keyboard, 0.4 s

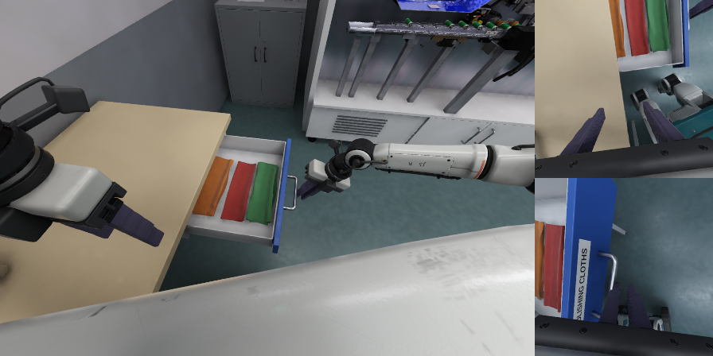R 121 565 310, -41 91 6, 90 41 -14, 15. L -231 300 90, 0 100 0, 99 0 -15, 80. Base. Head -10 56. Camera 1311, 0 83 56, 100 0 0

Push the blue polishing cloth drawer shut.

R> a45 w7
